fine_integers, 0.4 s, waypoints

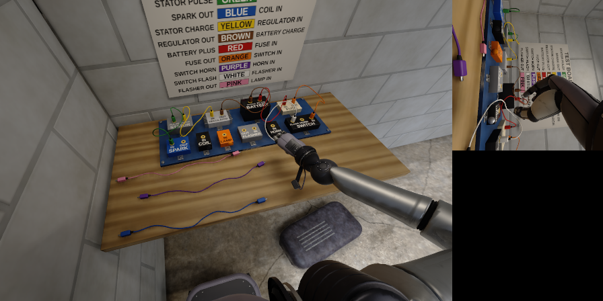R 503 -316 117, 74 -26 -62, 62 64 47, 14, tips 12 20 105, 13 58 105, 6 36 62, -8 34 55. Base. Head -14 52. Camera 123 -21 616, 60 -15 -78, -25 -97 0
50345,-31597,11724,10525,19799,1605,1419,1224,2039,10483,1277,5828,10531,561,3608,6188,-833,3362,5517,0,0,0,-2477,8991

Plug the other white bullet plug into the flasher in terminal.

51916,-36922,10305,16041,16675,-1756,1390,1240,2047,10485,1270,5836,10532,559,3617,6207,-832,3389,5460,10,-25,-1,-2475,8990
